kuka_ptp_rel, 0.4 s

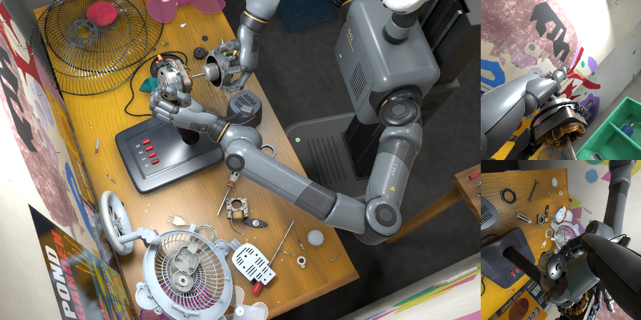R joints 87 50 -39 101 -96 84 125, 511 12 371, 77 -9 -64, -18 92 -35, 73, tips 18 1 124, 27 89 125, 6 92 124, -14 43 57. L joints 70 78 -54 101 -122 -1 -62, 635 57 415, 22 -97 2, -94 -22 -26, 0, tips 67 -95 79, 27 -81 105, 6 -84 111, -16 -79 106. Torso joints 499. Base. Camera 646 655 1384, -12 -36 -93, -98 22 4

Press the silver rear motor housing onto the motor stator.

R: PTP_REL {A1 0.95, A2 -1.68, A3 -0.91, A4 -3.85, A5 -0.58, A6 -0.47, A7 -2.13}
R: GRIP(57.8)
L: PTP_REL {A1 -3.71, A2 -1.12, A3 4.46, A4 0.86, A5 -0.12, A6 2.06, A7 -1.78}
